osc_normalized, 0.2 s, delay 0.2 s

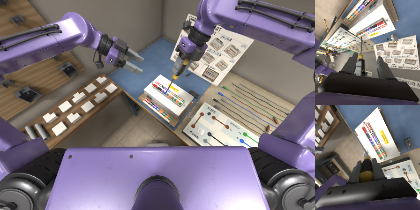R 440 -92 282, -15 31 -94, 41 -85 -35, 30. L 460 75 291, 0 -77 -64, 100 -1 0, 56. Base. Head 0 64. Camera 113 0 618, 44 0 -90, -1 -100 0

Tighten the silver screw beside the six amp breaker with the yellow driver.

[-0.025, -0.129, -0.057, -0.097, -0.105, 0.224, 1.00, 0.000, 0.000, 0.000, 0.000, 0.000, 0.000, -0.20, 0.000, 0.000, 0.000, 0.000, 0.000]
